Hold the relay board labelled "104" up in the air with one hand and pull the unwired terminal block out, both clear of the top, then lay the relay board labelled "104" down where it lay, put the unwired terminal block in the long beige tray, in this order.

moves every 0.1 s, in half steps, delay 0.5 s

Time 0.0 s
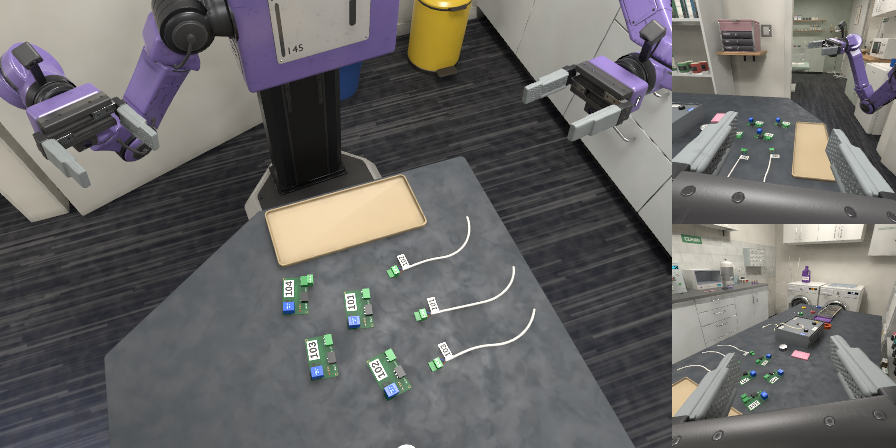C558 R426620349576507435437480425094e383691423 L575632379409507458460518590094e606605481

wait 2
R501502497504502500500
R501506493510504502500
R501512487518506505500e469474503
R501518482526510508500e452460506
R503522477533514510500e440446507
R505528472538518512500e432432504
R507532466543524514500e428416499
R512536462546528515500e427400493
R515540459547534517500e429384488
R523542457547538517500e437372480
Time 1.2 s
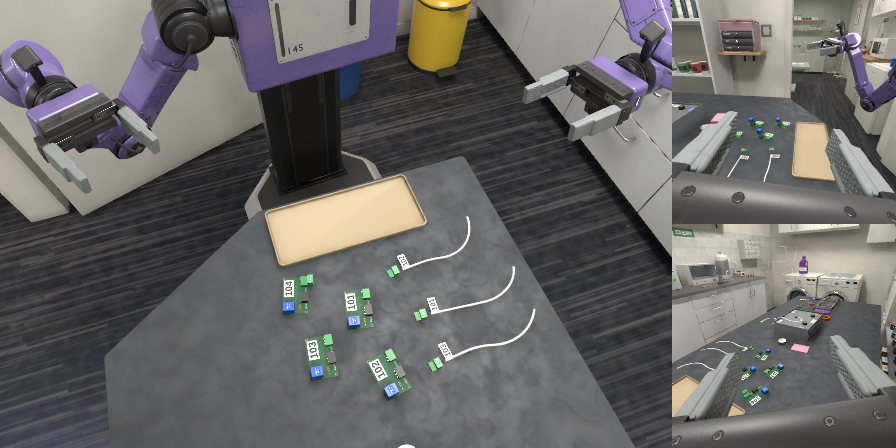C558 R426622347573516433435486425094e377686424 L575632379409507458460518590094e606605481

R531546456545540517500e449360468
R540550456540544517500e465352456
R551554458537544519500e482348444
R561558460530544518500e501350434
R572564466524542516500
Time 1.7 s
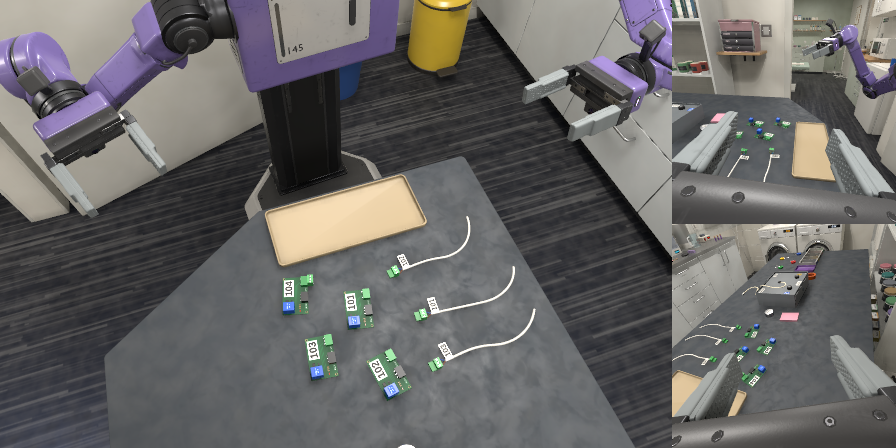C558 R428629340558542431423500436094e363666422 L575632379409507458460518590094e606605481

R583570470517540514500
R591576478512536512500e561378414
R598580485509532511500e578394409
R602584494505526507500e588416411
R604584502502522504500
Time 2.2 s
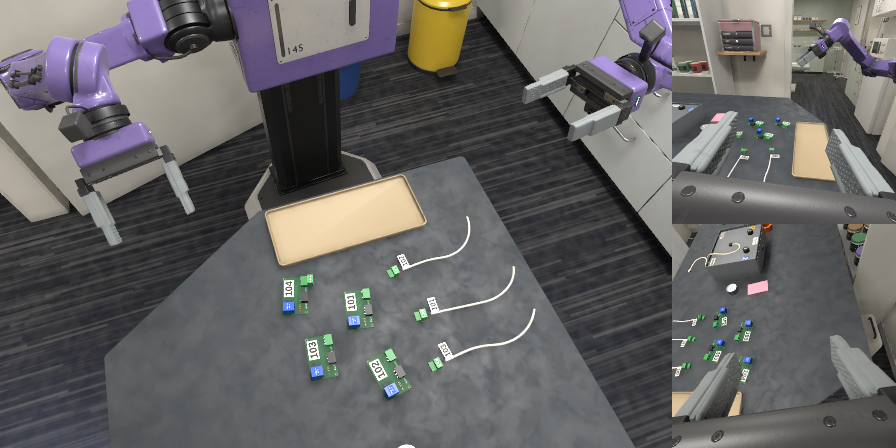C558 R437639331531566432408504461094e360637412 L575632379409507458460518590094e606605481

R599584511501516502500
R593580518500512500500
R584574522499508498500
R574566524498506496500e577482455
R561554524498504496500
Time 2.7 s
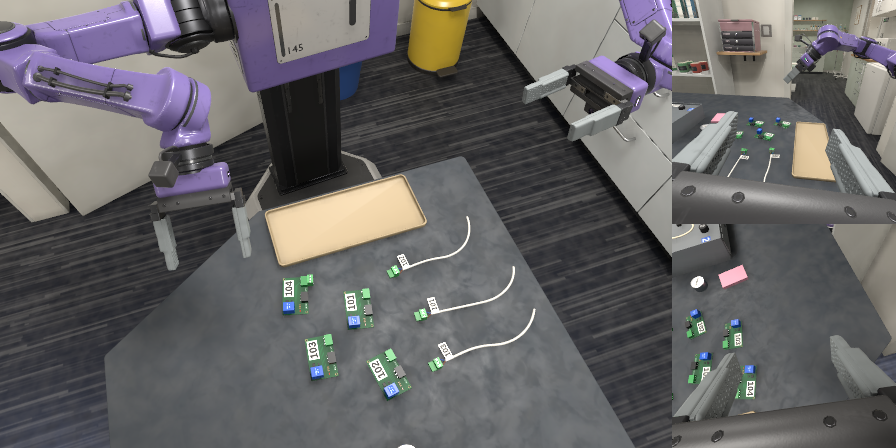C558 R455654327510573433401498484094e374616395 L575632379409507458460518590094e606605481

R546542519
R530528513501502497500
hold
R506506504
hold
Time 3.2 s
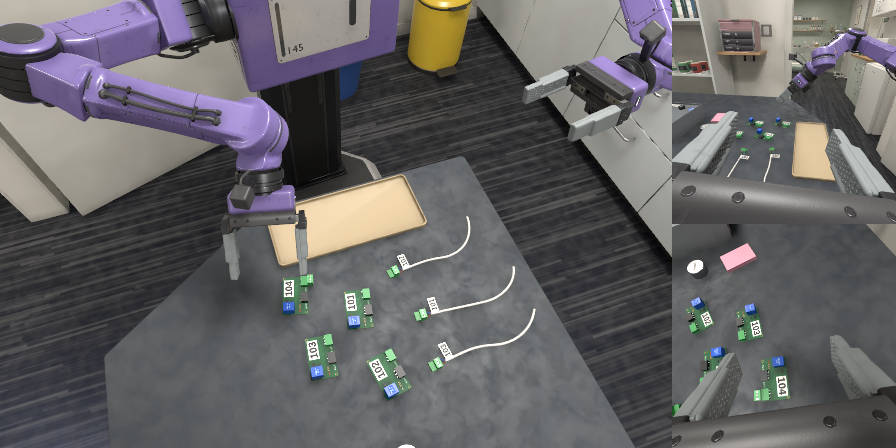C558 R473669331504573432400499492094e391610384 L575632379409507458460518590094e606605481

hold
hold
hold
R496516486500500500460
R492534471500500500460
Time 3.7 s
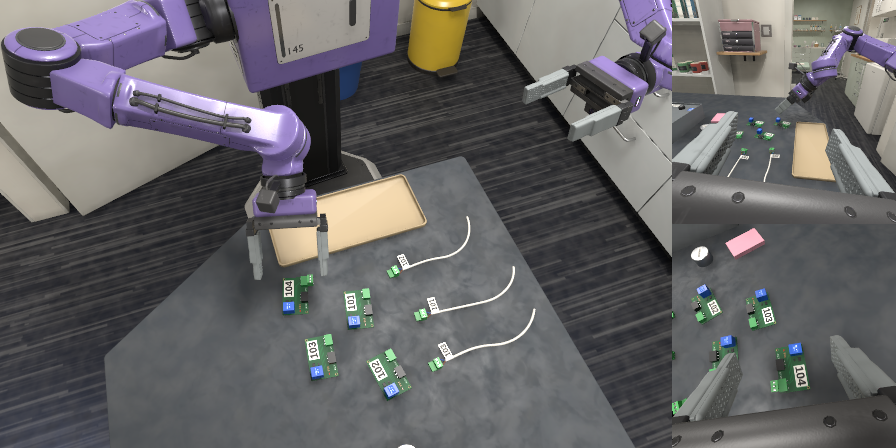C558 R477674333504573432400500494094e395610381 L575632379409507458460518590094e606605481

R488554457500500500460
R487566451500500500477
R488568457
R490566467
R494558481
R496546491
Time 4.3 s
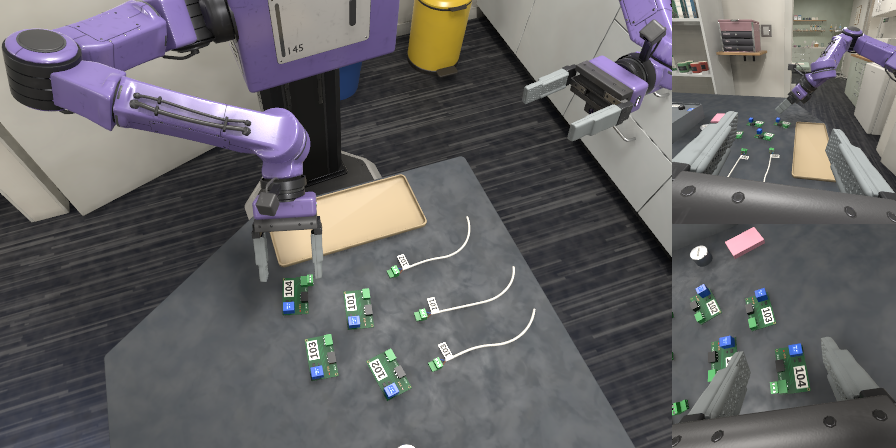C558 R477677330504573432400500493052e395612381 L575632379409507458460518590094e606605481

R499530498
hold
hold
R500500500500500500462
hold
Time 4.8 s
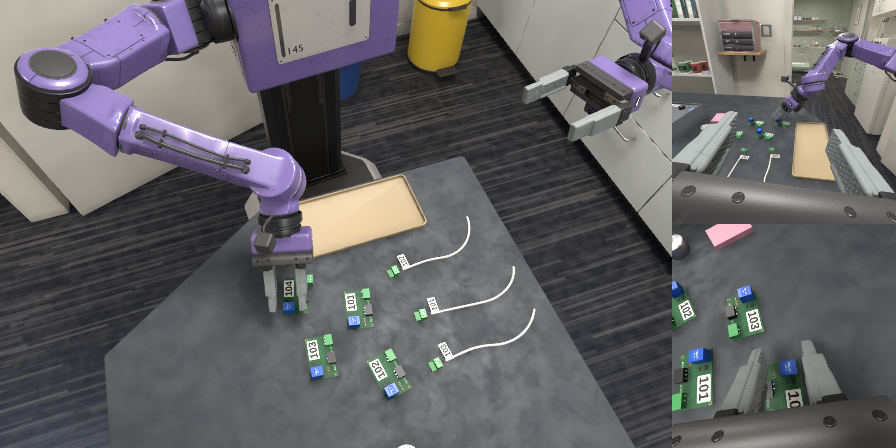C558 R475689323504573432400500494038e397618378 L575632379409507458460518590094e606605481

hold
hold
hold
hold
R500482500 L480506494503498497500
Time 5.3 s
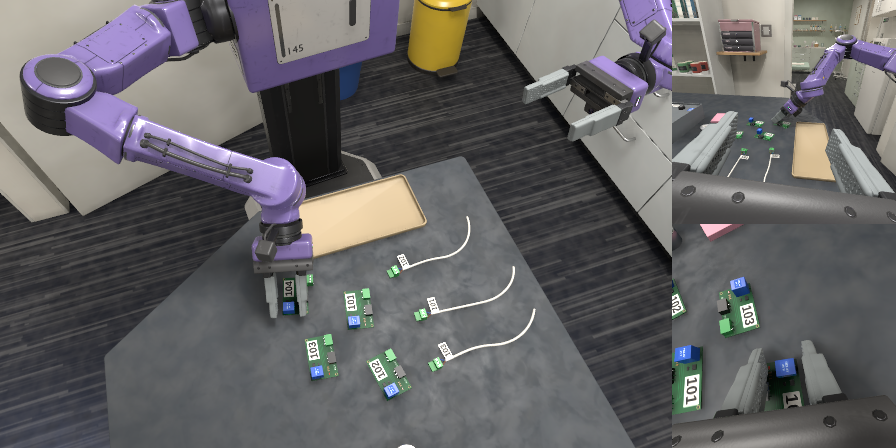C558 R475692323504573432400500493023e397619378 L575632379409507458460518590094e606605481

R501464502 L457516486507496495500
R501438502500496500500e482474514 L427526478509496492500
R500422504500488500500e475468522 L407532473512494488500
R501422506500476500500 L391538467515492485500
R502436510500464500500 L381544463516490482500
R505452511500456500500 L374546462516490482500
R505462511499454498500 L371548461516490482500
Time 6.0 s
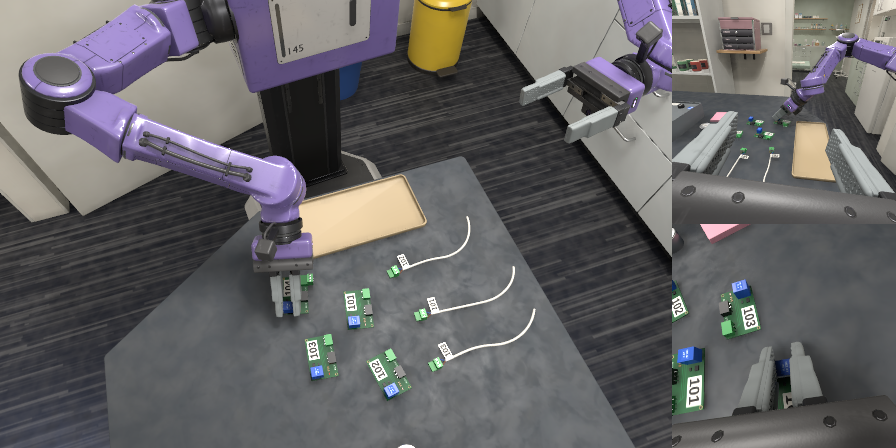C558 R475689323504573432400500493018e396617379 L571633378410509457459517590094e605604480

R507468510499454498500 L371548461518490481500
R505470511499456498500 L371548461519490483500
R505474511500460500500 L371548461519490483500
R504478509500466500500 L371548461517490484460
R503482507500474500500 L372548462516490482460
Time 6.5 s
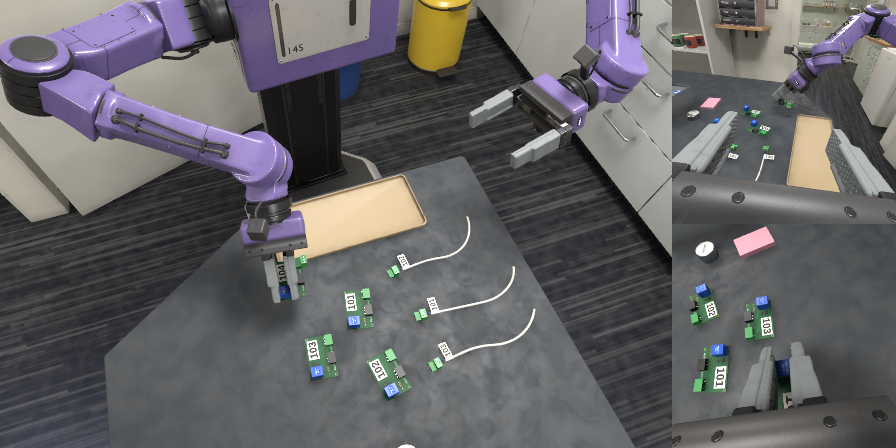C558 R476676325517573434403500474018e387615384 L550641371414522455456512589094e599596472

R502486505500480500500 L372548462516488482460
R502490504500486500500 L372546462518488481472
L372546462518490481500
R500498500 L375544463517490484500
L382542465515490485500
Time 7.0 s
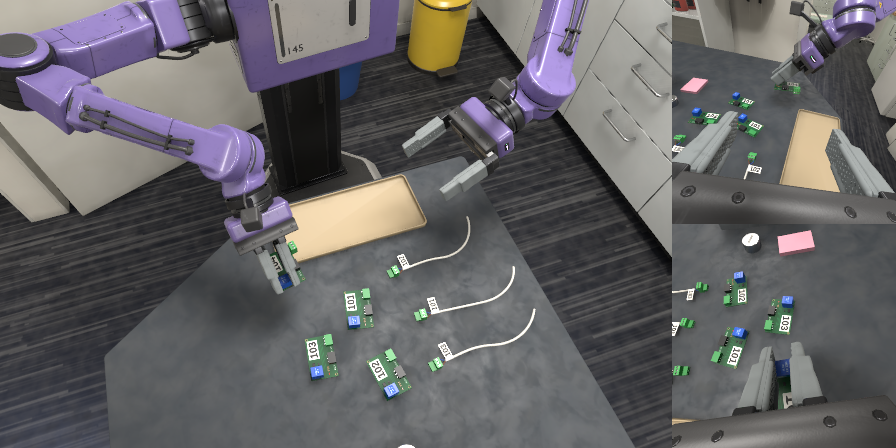C558 R477671327535573441414500449018e380618389 L525651363420537453452507587067e587590458

L395538470514490487500
L407532473512492488500
L425526478509494492500
L440520483508496492500
L462512488
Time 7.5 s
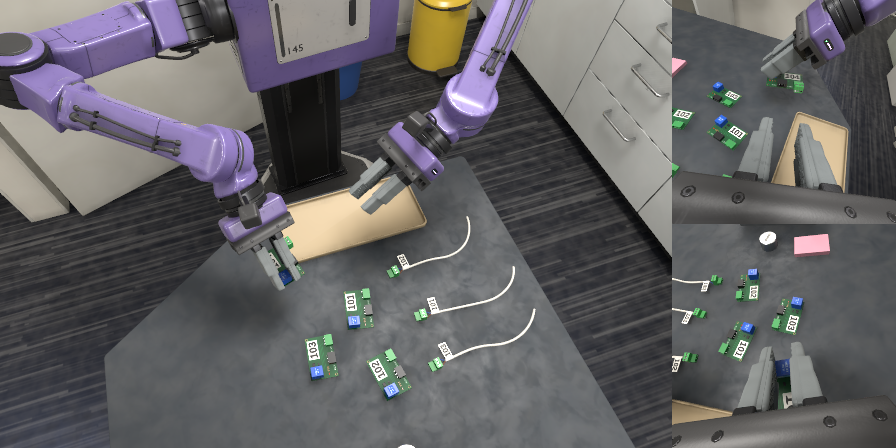C558 R477669327539573444418500442018e378618390 L500660355429552454447502585026e568586443

L480506494501498497500
hold
hold
hold
hold
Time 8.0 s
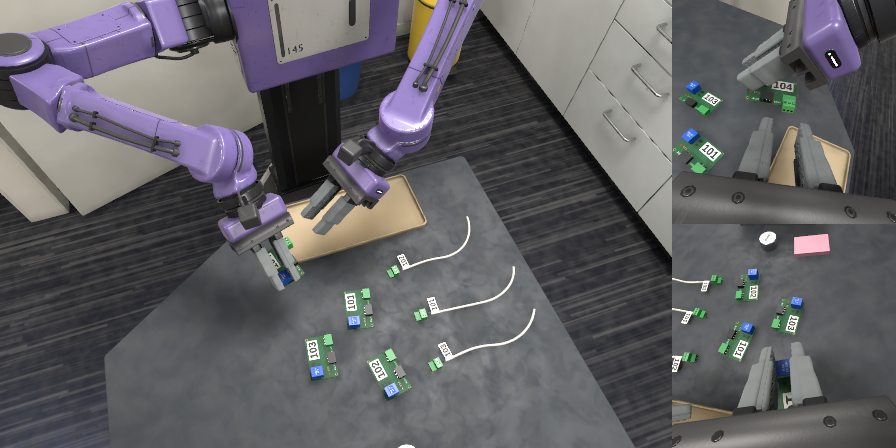C558 R477669327539573444418500442018e378618390 L484666350435561455443500582026e551586437

L490506491
L478512484
L467516475
L463516475
L467508475
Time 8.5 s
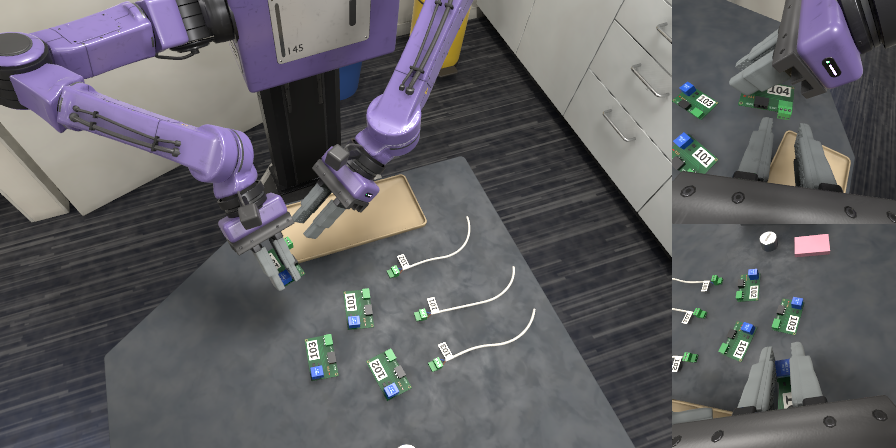C558 R477669327539573444418500442018e378618390 L482666350436561455443500582026e550586437

L472504482
hold
hold
hold
L500500500500498500474
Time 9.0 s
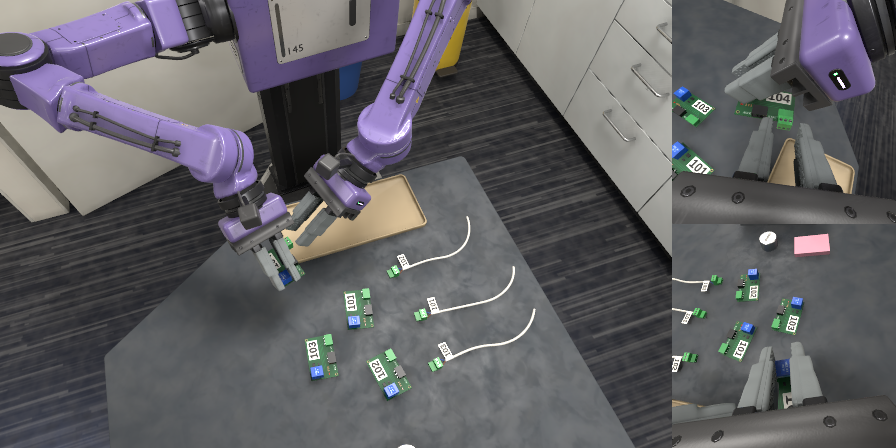C558 R477669327539573444418500442018e378618390 L477669346436562455443500582026e545589433

hold
hold
hold
hold
hold
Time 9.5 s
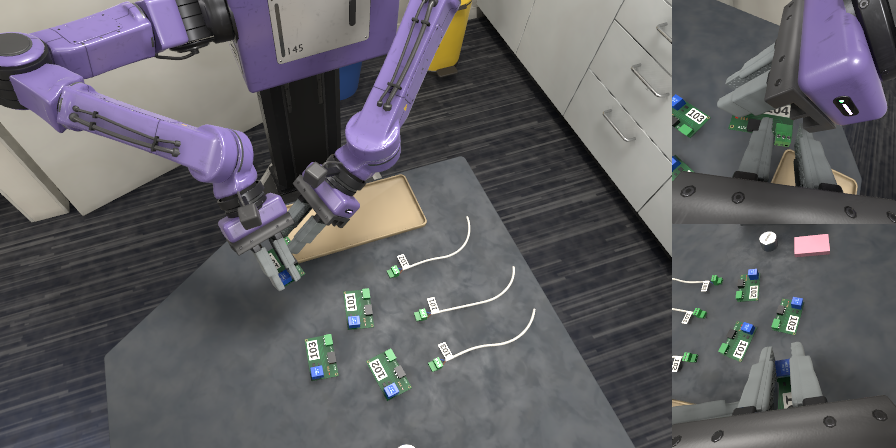C558 R477669327539573444418500442018e378618390 L475669344436561455443500582026e543590432

L503500503500502500500
L506500508502506499500
L509500511501508497500e496492506
R499500498500500500500 L511500515503510497500
L512500517503510497500
R496500495 L511500519503512497500
L513500520505512496500
L513500520505512496500
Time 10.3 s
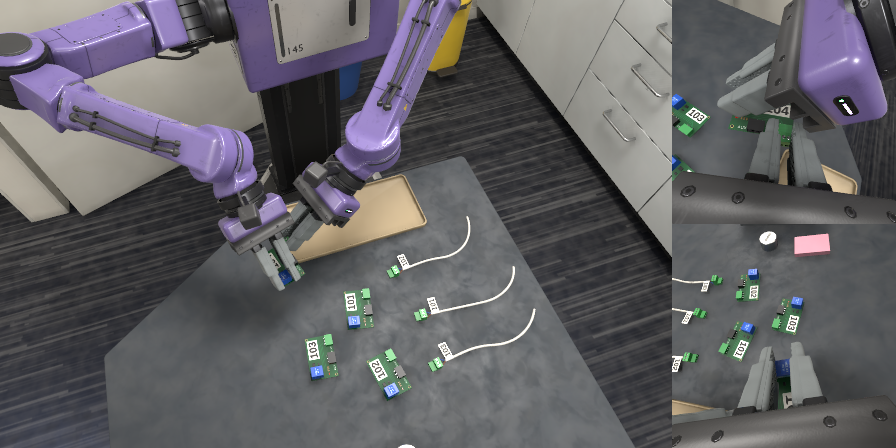C558 R477669328539573444418500442018e378618390 L475669345435562455443500582014e543590432

L508500518
R500500500
hold
hold
R499504498500508500500 L510500509
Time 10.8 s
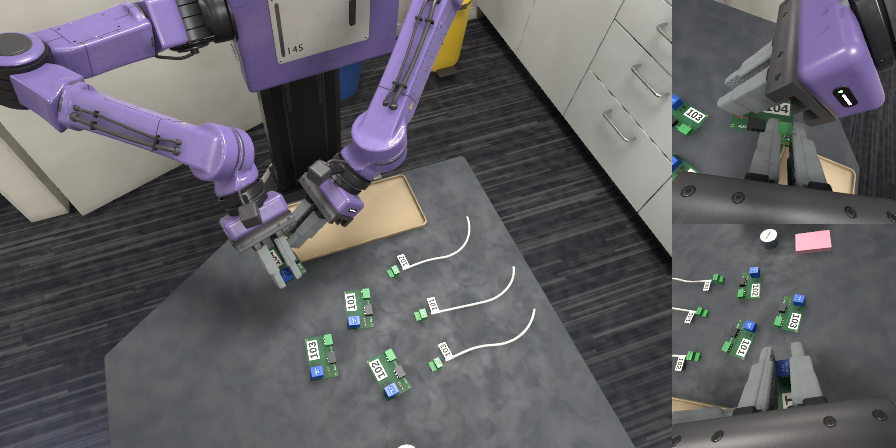C558 R477669328539573445418501443018e378618390 L477669347434563460448500586014e543588433

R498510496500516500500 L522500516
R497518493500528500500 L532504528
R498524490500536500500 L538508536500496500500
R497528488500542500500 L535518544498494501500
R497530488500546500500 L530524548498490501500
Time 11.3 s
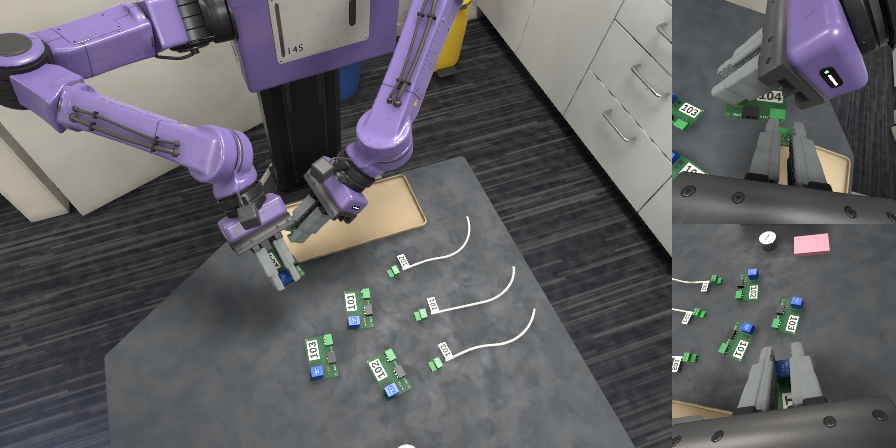C558 R477670327539573444418500443018e378618390 L478669349433564462451500587014e543588434

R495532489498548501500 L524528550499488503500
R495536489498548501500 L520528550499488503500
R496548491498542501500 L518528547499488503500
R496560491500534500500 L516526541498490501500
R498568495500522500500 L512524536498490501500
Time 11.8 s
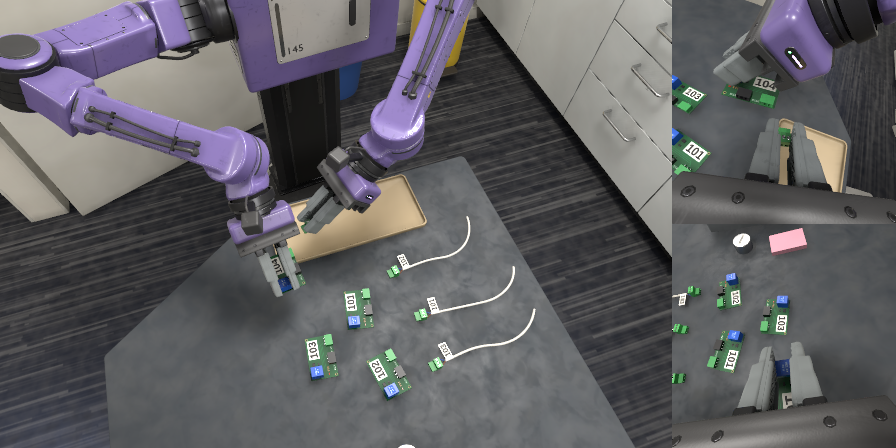C558 R476674325525573437407500463018e384616386 L484671355434564460448500585014e552586437

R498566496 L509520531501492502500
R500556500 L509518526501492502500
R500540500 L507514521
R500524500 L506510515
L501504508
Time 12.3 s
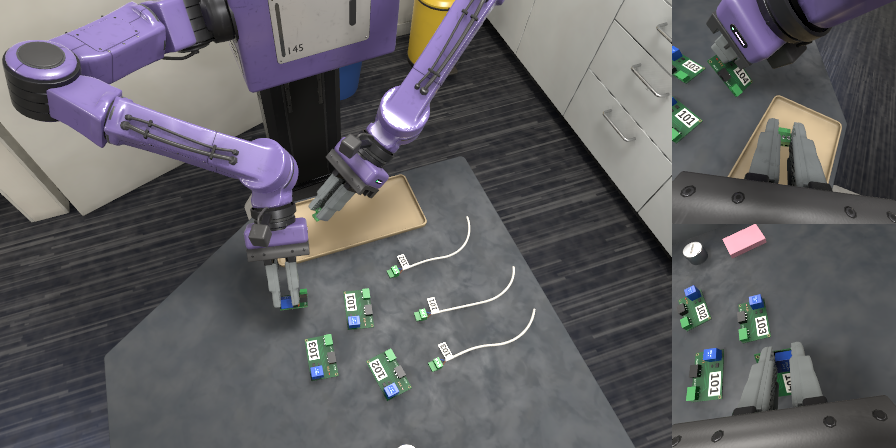C558 R475684323507573432401500490018e394616380 L488676364437562454442501581014e568591438

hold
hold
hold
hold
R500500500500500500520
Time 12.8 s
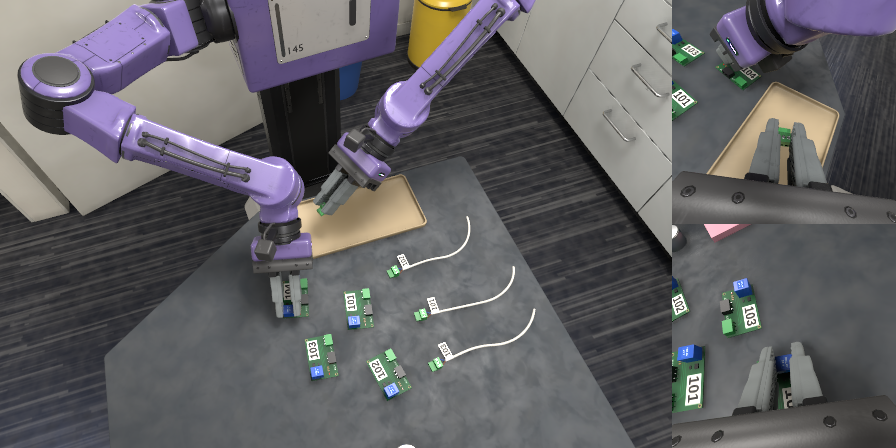C558 R475692323506573432400500492018e397619378 L489679368438562452439500579014e577598439

hold
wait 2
R499492503 L494502496
R500476504 L484506488
R496454511 L471520480
R488436516 L465534474
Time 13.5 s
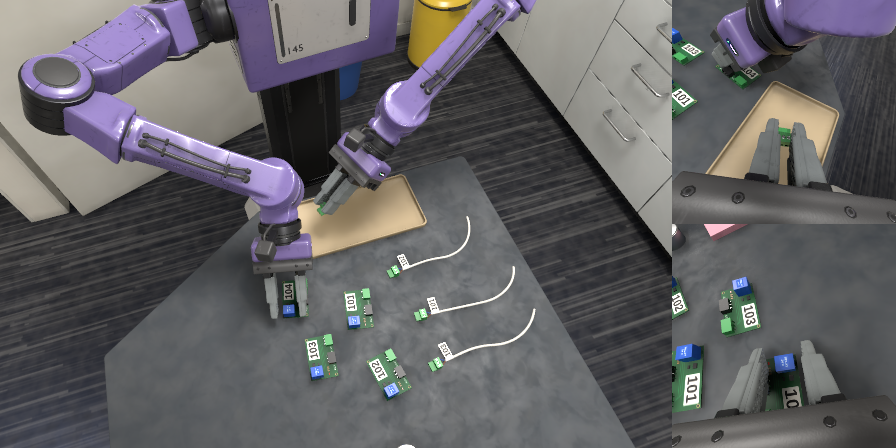C558 R475692323506573432400500491038e397619378 L489679368438562452439500579014e577598439

R475426528e459468531 L469548479498498501500
R460420539 L480554485
R451424548501500502540 L490550493
R449428549501500502540 L499540498
R451440543501500502539 L500528500500500500500
R457450536
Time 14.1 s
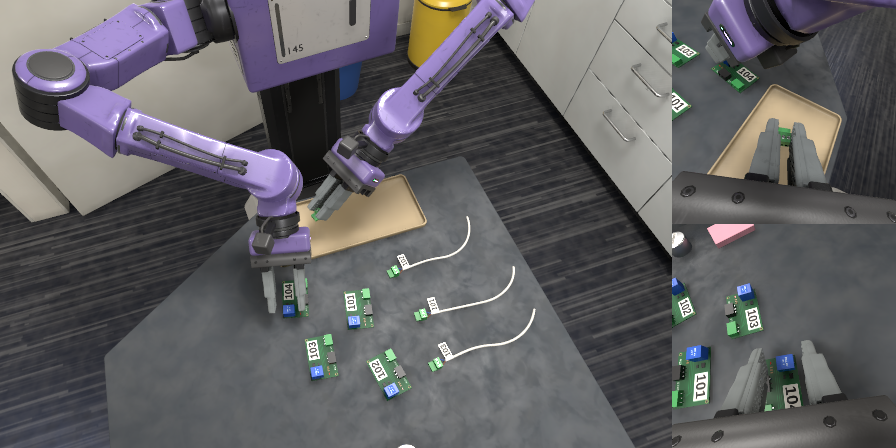C558 R474685325506573432400500491038e393616381 L485682365438562452439500579014e574603433

R468464527
R481478517
hold
hold
hold
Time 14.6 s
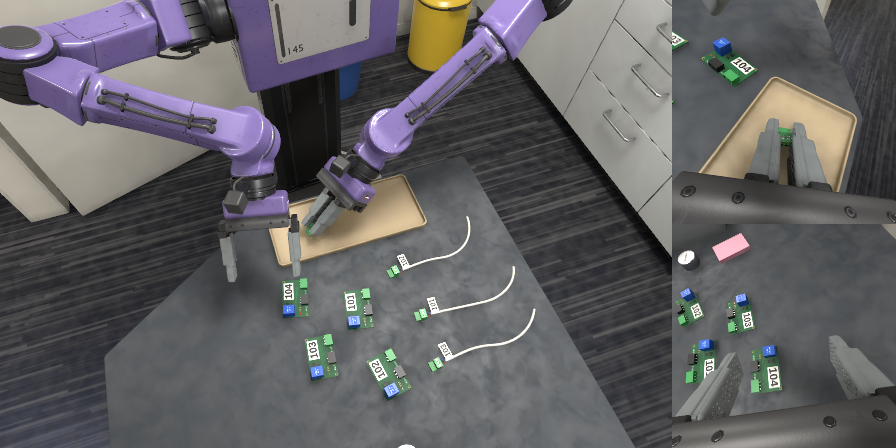C558 R465671333506573432400500491094e381614390 L483691364438561451438500579014e577614430

L500500500500500500526
hold
hold
hold
L501498502
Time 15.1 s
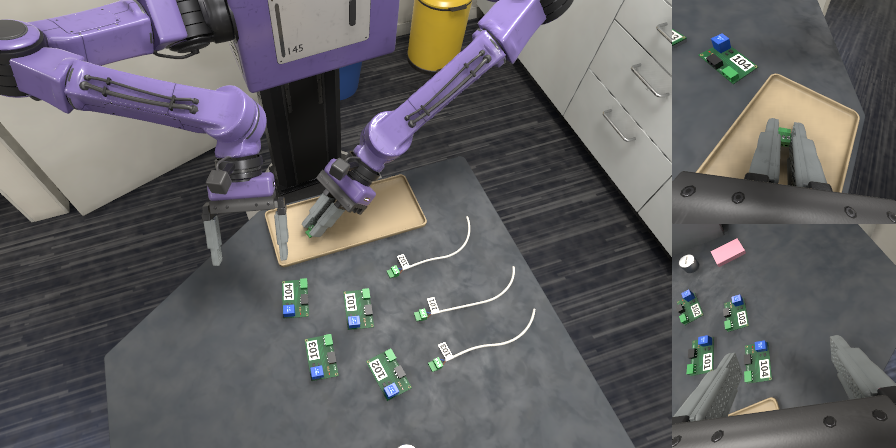C558 R462667336506573432400500491094e378614392 L483691364438562451438500579014e577614430

L501484502
L504466505
L511446510
L521430517
L536422528
L547420536500500500540
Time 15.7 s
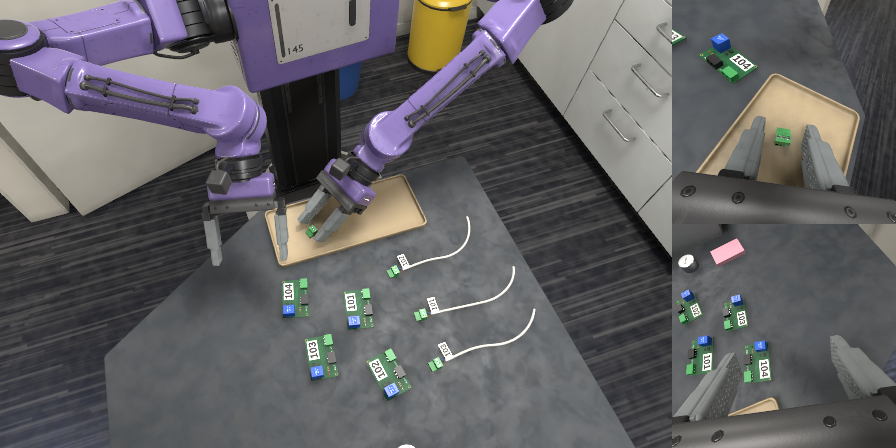C558 R462667336506573432400500491094e378614392 L483691364438562451438500579040e577614430

L553426540500500500540
L551432541500500500540
L544442535500500500518
L537454530
L524470520
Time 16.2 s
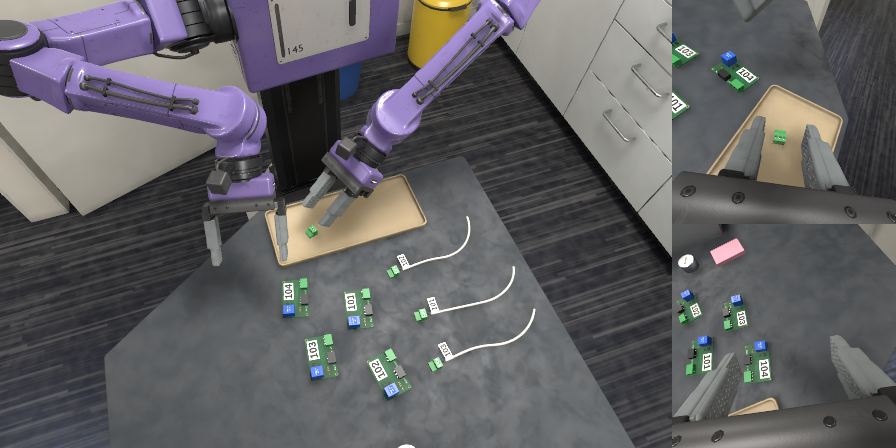C558 R462667336506573432400500491094e378614392 L487678367438561451438500579045e577599438

hold
hold
hold
hold
L500500500
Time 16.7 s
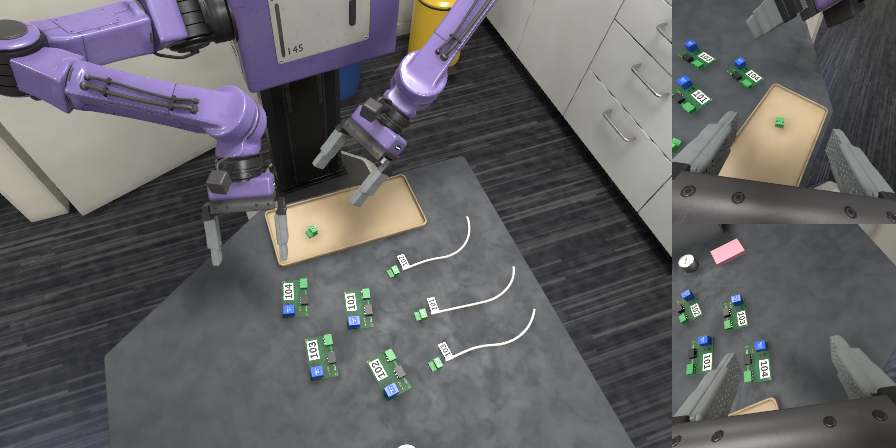C558 R462667336506573432400500491094e378614392 L496667374438561451438501579094e575584451

hold
hold
hold
hold
hold
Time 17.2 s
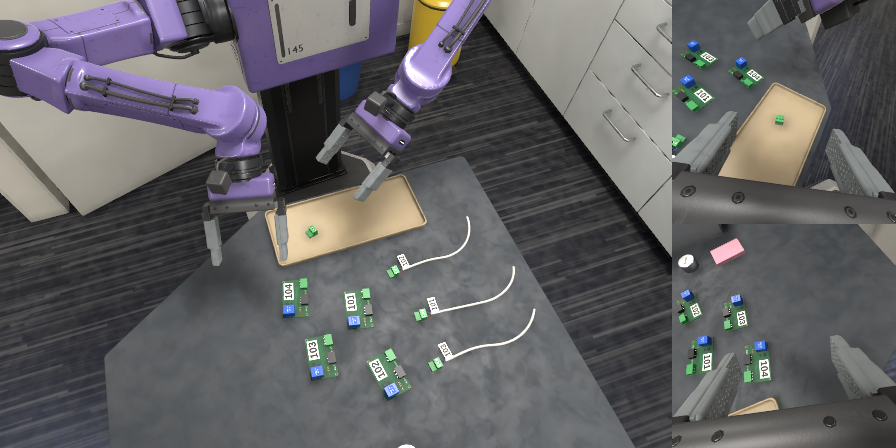C558 R462667336506573432400500491094e378614392 L496666375438561451438500579094e574583453

hold
hold
hold
hold
hold
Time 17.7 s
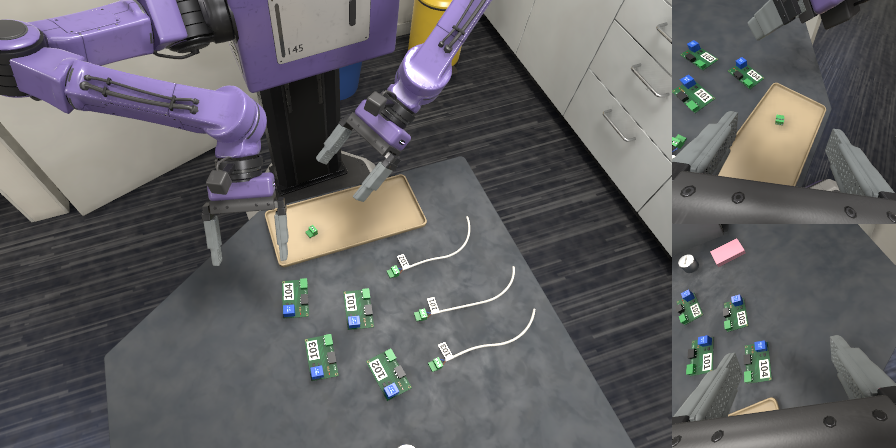C558 R462667336506573432400500491094e378614392 L496666374438561451438500579094e574582452

done
